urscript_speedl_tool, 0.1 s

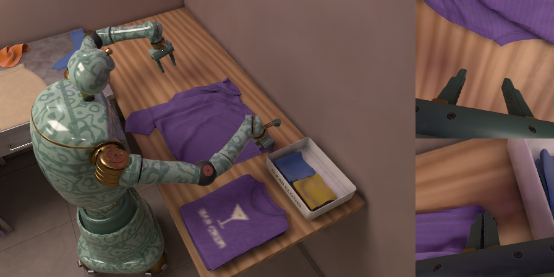R 243 1156 935, 48 85 22, 43 -1 -90, 2. L -234 1053 1366, 24 97 -7, -82 16 -55, 60. Base. Camera 1984, -3 77 64, 100 3 0

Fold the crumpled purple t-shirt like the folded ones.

speedl(in_tool([0.008, 0.001, -0.008, -0.01, -0.03, -0.01]), a=5) # right
rq_move(186) # right
speedl(in_tool([0.000, 0.000, 0.000, 0.00, 0.00, 0.00]), a=5) # left
rq_move(116) # left
set_base([0.000, 0.000, 0.00])
